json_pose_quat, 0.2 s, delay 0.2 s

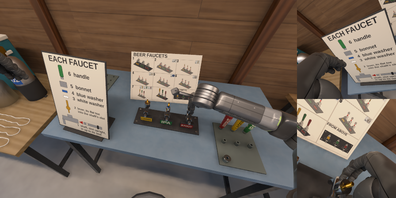R 441 -286 126, 0 0 -100, 87 -49 0, 18, tips 8 31 123, 24 63 125, 6 65 125, -10 41 57, -21 40 52. L 342 270 423, 0 0 -100, -100 0 0, 96, tips 15 12 123, 21 -106 124, 4 -106 125, -13 -107 122, -28 -104 102. Base. Head -9 45. Camera 72 -13 620, 69 -11 -71, -16 -99 0
{"right": {"position": [0.441, -0.286, 0.126], "rotation": [0.001, -0.864, -0.504, -0.001], "gripper": 0.018, "thumb": [0.008, 0.031, 0.123], "index": [0.024, 0.063, 0.125], "middle": [0.006, 0.065, 0.125], "ring": [-0.010, 0.041, 0.057], "little": [-0.021, 0.040, 0.052]}, "left": {"position": [0.342, 0.270, 0.423], "rotation": [0.001, 0.707, -0.707, 0.001], "gripper": 0.096, "thumb": [0.015, 0.012, 0.123], "index": [0.021, -0.106, 0.124], "middle": [0.004, -0.106, 0.125], "ring": [-0.013, -0.107, 0.122], "little": [-0.028, -0.104, 0.102]}, "base": [0.000, 0.000, 0.000], "head": [-0.163, 0.794]}

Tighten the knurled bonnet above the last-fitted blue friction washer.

{"right": {"position": [0.441, -0.287, 0.127], "rotation": [0.001, -0.895, -0.447, 0.000], "gripper": 0.003, "thumb": [0.024, 0.069, 0.105], "index": [0.021, 0.043, 0.117], "middle": [0.005, 0.047, 0.116], "ring": [-0.010, 0.042, 0.056], "little": [-0.021, 0.041, 0.051]}}
